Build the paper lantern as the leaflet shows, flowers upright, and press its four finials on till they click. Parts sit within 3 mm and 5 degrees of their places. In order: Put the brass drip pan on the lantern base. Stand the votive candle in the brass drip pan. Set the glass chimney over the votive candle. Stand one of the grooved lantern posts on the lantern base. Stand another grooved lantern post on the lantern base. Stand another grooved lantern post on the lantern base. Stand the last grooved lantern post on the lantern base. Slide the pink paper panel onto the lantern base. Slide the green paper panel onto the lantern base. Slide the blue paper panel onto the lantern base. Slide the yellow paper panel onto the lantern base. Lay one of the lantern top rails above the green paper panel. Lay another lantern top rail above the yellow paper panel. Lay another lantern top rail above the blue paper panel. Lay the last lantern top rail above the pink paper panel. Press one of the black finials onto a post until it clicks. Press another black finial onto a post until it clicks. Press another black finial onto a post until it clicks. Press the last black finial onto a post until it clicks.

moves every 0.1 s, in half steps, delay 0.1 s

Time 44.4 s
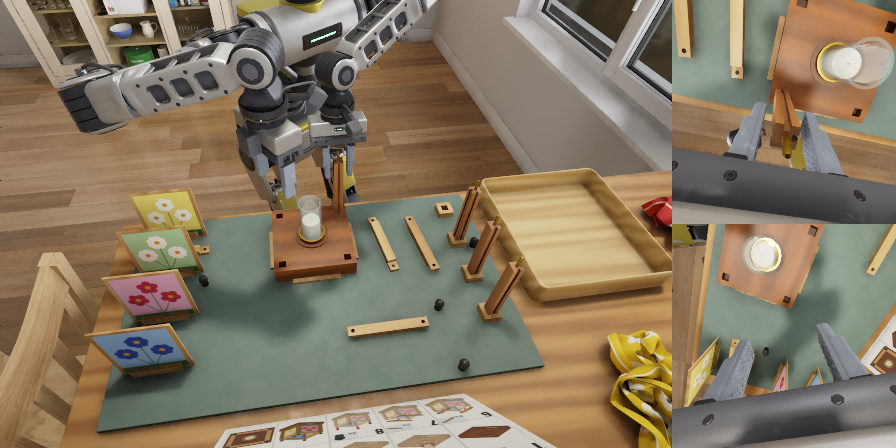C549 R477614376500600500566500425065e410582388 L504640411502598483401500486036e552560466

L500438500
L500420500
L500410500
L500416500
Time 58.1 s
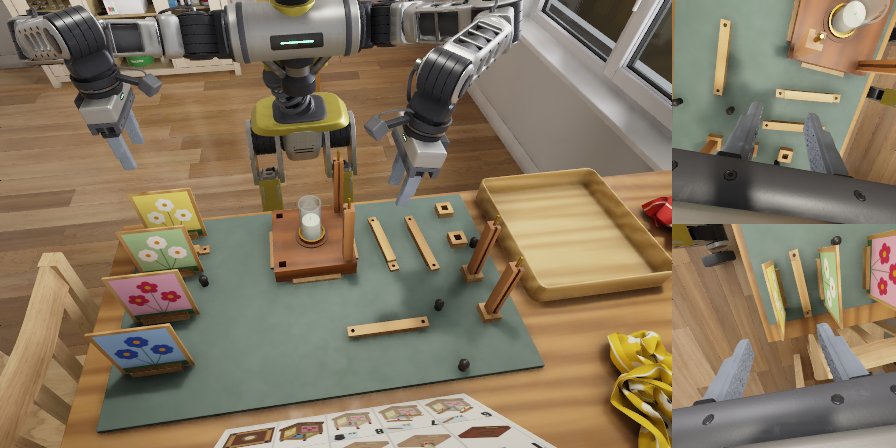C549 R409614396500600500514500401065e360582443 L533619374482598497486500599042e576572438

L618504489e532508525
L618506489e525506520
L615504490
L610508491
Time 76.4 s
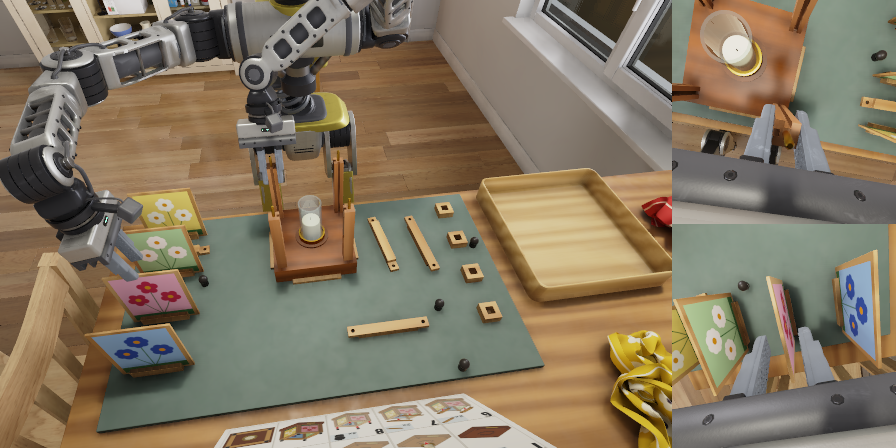C549 R418635347517598503514500401030e388586414 L470640405504594465401499486020e525547439

hold
hold
L500500500
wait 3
R500518500 L500500500500500500516
R503536499
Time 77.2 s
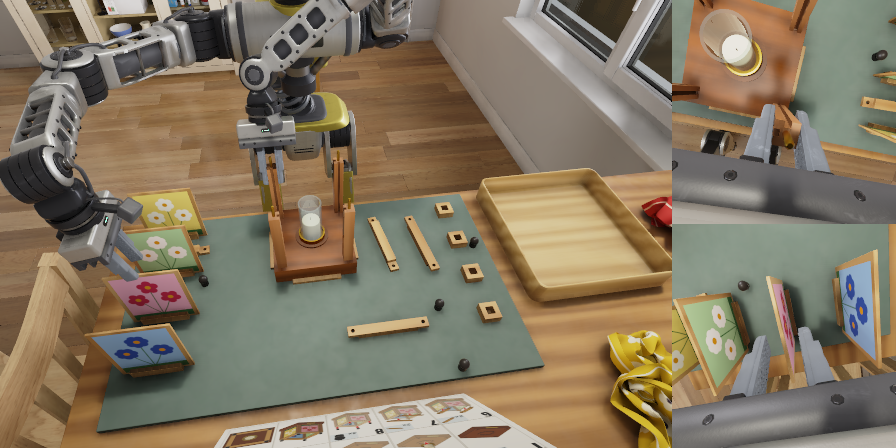C549 R418636347517598503514500401030e388586414 L470640405505594465401499486020e525547439

R502550501
R500550500 L500498500
R498540499 L500482500
R500526500 L500460500
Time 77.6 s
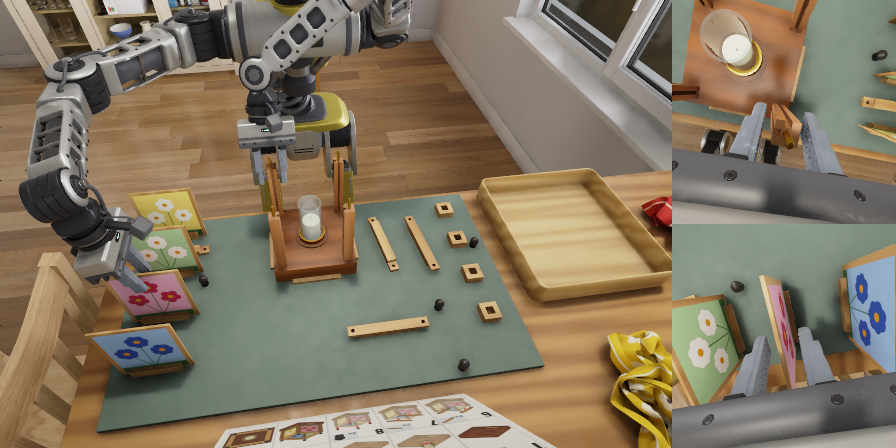C549 R418646347517598503514501401030e387590414 L470640405505594465401500486036e525547439

R500512500 L500430500
L501410498
L500420500
L500444500
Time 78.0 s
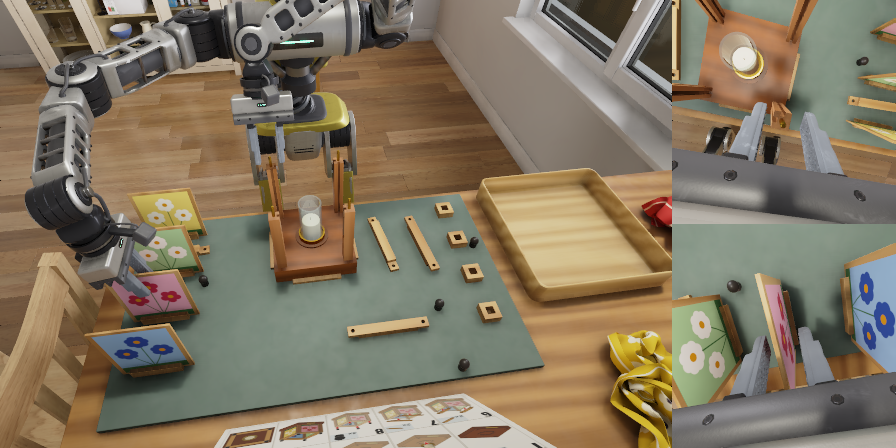C549 R418648347517598503514500401030e387592414 L470624405504594465401499486036e529543442

L500472500
L500490500
hold
R500500500500500500470
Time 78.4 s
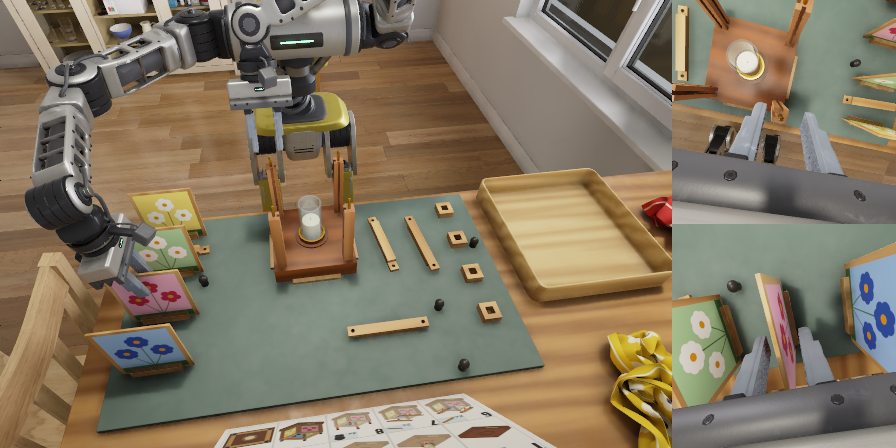C549 R418648347517598503514500401030e387592414 L470619405504594465401499486036e532541444

hold
hold
hold
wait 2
R500482500 L509488501502508501500
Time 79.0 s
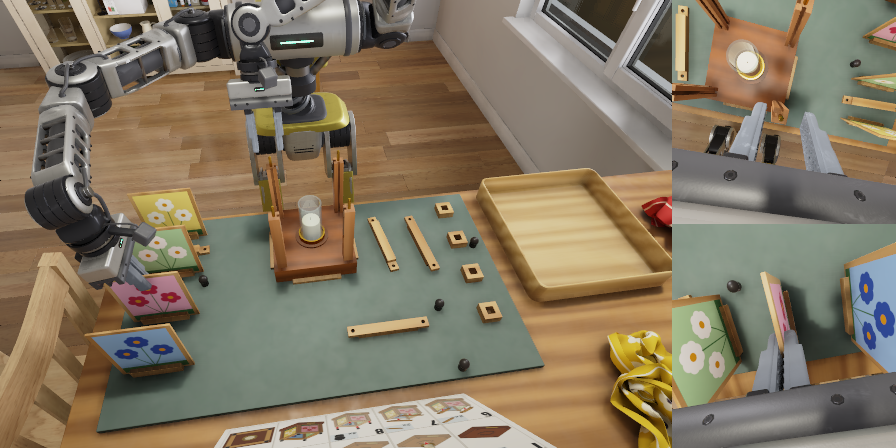C549 R418648347517598503514500401003e387592414 L470619405505594465401499486036e532541444

R500464500 L522478502503516499500
R502446501 L545480507504528500500
R505434503 L562488511507542500500
R515412510 L574494511507550500500
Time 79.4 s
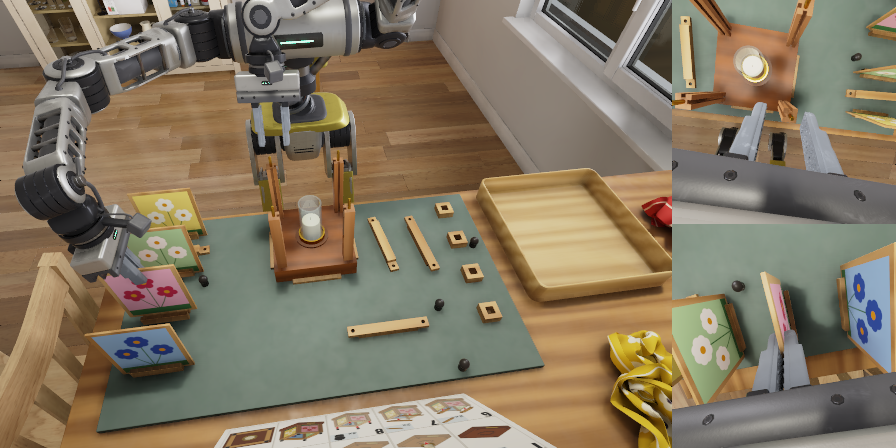C549 R418641347517598503514500401003e387589414 L475615406500594467400500497036e540541445

R527398522 L580496512508552498500
R547402542 L581496513509552496500
R564416559 L580496512508552495500e595536522
R577434570 L580498512508552495500e586536528
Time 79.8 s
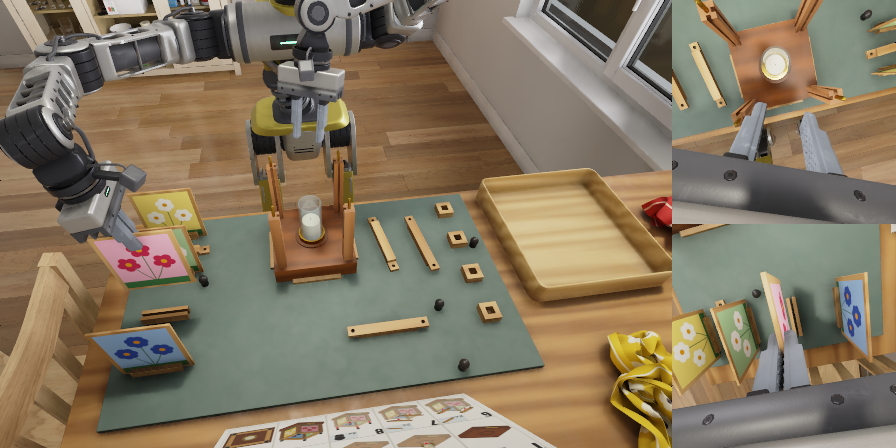C549 R422624350517598502514500401003e387581416 L489614408491596473405499530036e564547446

R584448577e494470513 L581498513508552495500
R589458580e501470510 L581496513506552494500
R591460581 L581496513507552493500
R591460581501500498500 L581498513505554492500
